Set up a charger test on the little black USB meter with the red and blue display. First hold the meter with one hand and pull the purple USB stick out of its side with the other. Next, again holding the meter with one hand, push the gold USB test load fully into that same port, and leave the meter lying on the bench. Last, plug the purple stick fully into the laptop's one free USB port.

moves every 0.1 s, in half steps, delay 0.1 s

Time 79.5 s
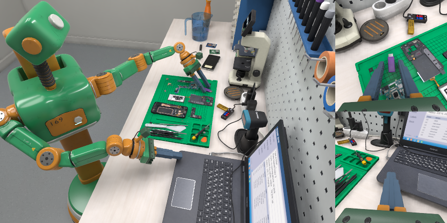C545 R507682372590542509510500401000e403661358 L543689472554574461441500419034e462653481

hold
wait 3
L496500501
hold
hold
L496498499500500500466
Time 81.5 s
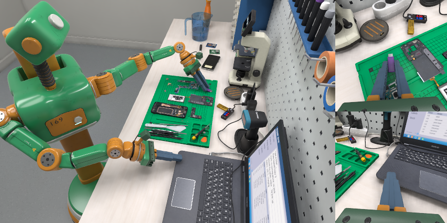C545 R507685372590542509510500401000e402663359 L543688472554574461441500419016e462653481

R498514499
R499516498
R499518496
hold
hold
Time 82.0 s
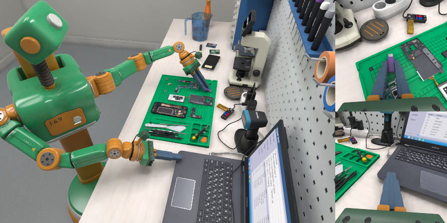C545 R507685373591540509511499401000e402664359 L542688472554574460441500419016e462653480

L501500496
R501520496 L500490492500502500500
R501522496 L498476486500504500500
R498524494 L497460476501506502500
L498448465501512502500
L494456443502520501500
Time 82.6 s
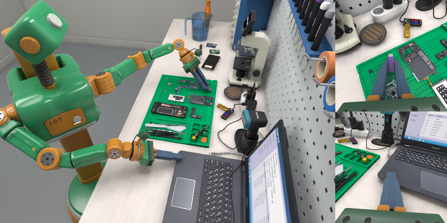C545 R507685373592539510511499401000e402664359 L541683470553574459439500421016e462651481

L490470420504530501500
L484484399504540501500
L479496383502546501500
L478500377503550503500
L475502376505552503500
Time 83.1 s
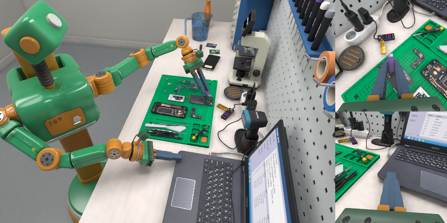C545 R507685373592539510511499401000e402664359 L537675448538577449418502442016e467647478

L476502378505550503500
L475500380503550503500
L475500380503550503500
L478502384505548503500
L481508395504542501500
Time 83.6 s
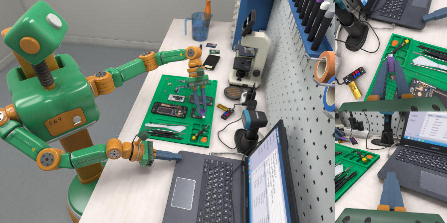C545 R507685373592539510511499401000e402664359 L529675417509581441401501486016e478644467

L483514409502534499500
L487520431500524500500
L493528446501516502500
L496532455501512502500
L495530460502510499500
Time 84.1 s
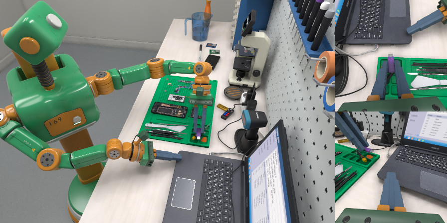C545 R507685373592539510511500401000e402664359 L524680395491582444401500515016e486643452

L497524468502508499500
L500516477
L501510487500502500500
hold
hold
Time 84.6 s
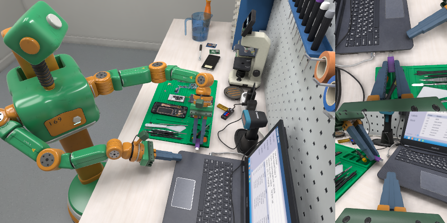C545 R507685373592539510511500401000e402664359 L523685388488583445402500521016e488644448

hold
hold
hold
L503504497
L507506496
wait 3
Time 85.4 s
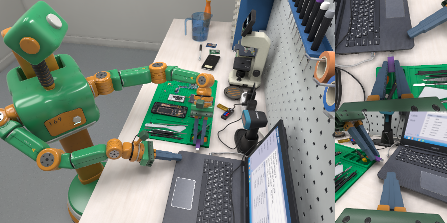C545 R507685373592539510511500401000e402664359 L523685388488582445402500521016e488644447

L501504496
L500506494
L498508494502502499500
L498510492
L498510492502502499500
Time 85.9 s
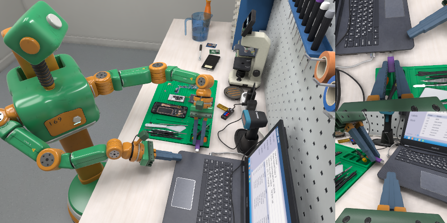C545 R507685373592539510511500401000e402664359 L523686387488583445402500522016e488644447

L498508492
L497508490500502500500
L499506490496502501500
L502504491492500502500
L504504491490500503500
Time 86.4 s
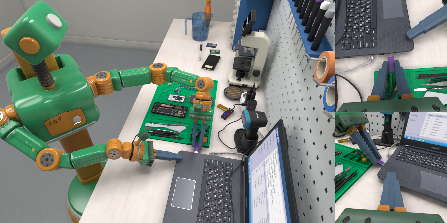C545 R507685373592539510511500401000e402664359 L521687385487582444403500523016e488644447

L501506489490500503500
L501508487488500503500
L501510487490500503500
L502508485494500502500
L500508484498500501500
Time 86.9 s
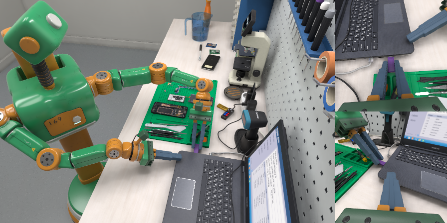C545 R507685373592539510511499401000e402664359 L521688384485576437403500523016e487646448

R502526491 L501508481
L501508481
L500506477
hold
hold
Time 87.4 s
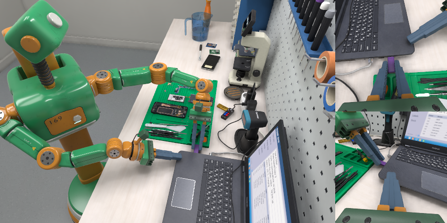C545 R507685374592539510511499401000e402664359 L521688384485576437403500523016e488646447

hold
L502504485
L501504489
L502502493
L503502497
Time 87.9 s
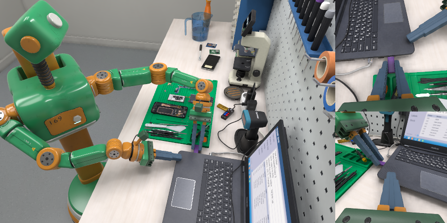C545 R507685373592539509511499401000e402664359 L521688384485576437403500523016e488646447

L503502497
R499526496
R499524496
hold
R501524496 L504502499
L504502501
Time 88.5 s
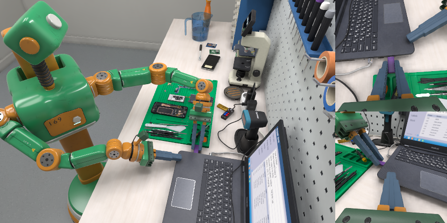C545 R507685373592539510511500401000e402664359 L521688384485576437403500523016e487646448

hold
hold
hold
L504502499500500500514
hold
hold
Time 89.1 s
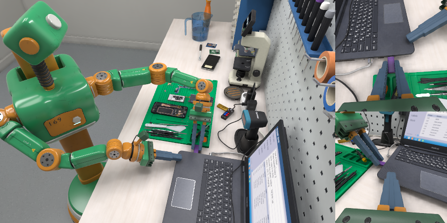C545 R507685373592539510511500401000e402664360 L521688384485576436403500523024e487646448

hold
L501502496
R498514494 L502496499
R496502495 L504488507
R491478496 L504474515
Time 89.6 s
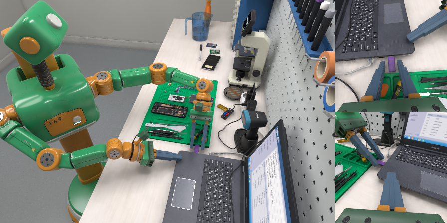C545 R507685373591540509510500401000e402664359 L521688384485576436403500524030e487646448

R477448498 L502458522
R452424499 L497442528
R434418496 L498430530
R441434496 L499422527
R458456497 L500420523
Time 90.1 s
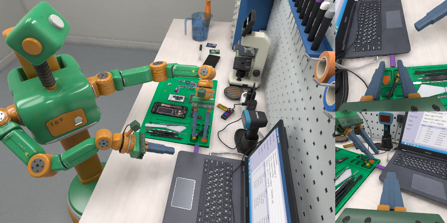C545 R499671371590542509510500400000e398660351 L524675390485576437403500523030e487643449

R479478500 L501438518
R492492500 L499460513
L497480505
L496494501498500501500
hold
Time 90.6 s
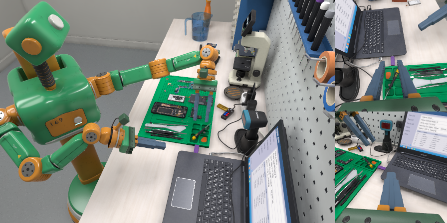C545 R493665371590542509510500400000e395659347 L525660395485576437403500523030e488636443

L496500501500500500500
L496500499
hold
hold
hold
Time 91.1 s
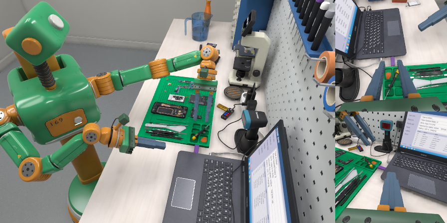C545 R493665371590542509510500400000e395659347 L525660394485576436403500523030e488636443

R498500501500500500530
hold
hold
hold
hold
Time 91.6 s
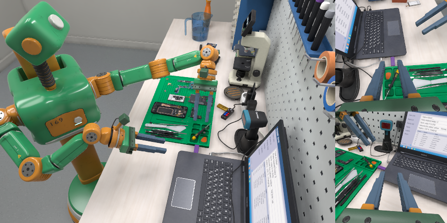C545 R494665371590542509510500400030e395659347 L525660394485576436403500523030e488636443

hold
hold
hold
hold
hold
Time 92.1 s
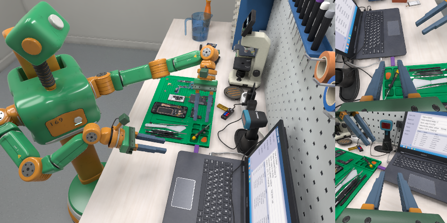C545 R493665371590542509510500400030e395659347 L525660394485576436403500523030e488636443

hold
hold
hold
hold
hold
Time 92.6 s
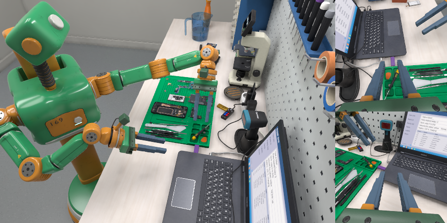C545 R493665371590542509510500400030e395659347 L525660394485576436403500523030e488636443

done
